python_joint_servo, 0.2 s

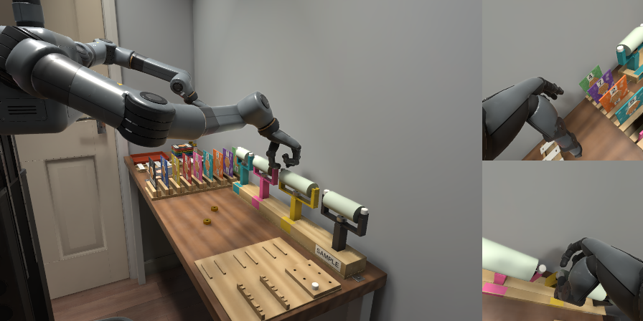R joints 55 41 -60 82 37 -64 60, 716 -142 174, 0 1 -100, 100 -7 0, 9, tips 17 29 108, 25 64 109, 6 44 75, -13 40 66. L joints 55 95 -70 100 -101 37 -150, 564 361 208, 0 0 -100, -100 -2 0, 96, tips 17 13 122, 29 -106 123, 6 -107 125, -18 -107 121. Torso joints 739. Base. Camera 325 -980 476, 28 92 -29, 96 -28 2
right.servo_j([0.967, 0.717, -1.046, 1.434, 0.644, -1.111, 1.053])
right.gripper.move(0.009)
right.move_thumb(0.017, 0.029, 0.108)
right.move_index(0.025, 0.064, 0.109)
right.move_middle(0.006, 0.044, 0.075)
right.move_ring(-0.013, 0.040, 0.066)
left.servo_j([0.961, 1.660, -1.225, 1.745, -1.761, 0.648, -2.622])
left.gripper.move(0.096)
left.move_thumb(0.017, 0.013, 0.122)
left.move_index(0.029, -0.106, 0.123)
left.move_middle(0.006, -0.107, 0.125)
left.move_ring(-0.018, -0.107, 0.121)
torso.move(0.739)
base.move(0.000, 0.000, 0.000)

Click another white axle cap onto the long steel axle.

right.servo_j([0.969, 0.716, -1.045, 1.435, 0.646, -1.115, 1.052])
right.move_middle(0.006, 0.044, 0.074)
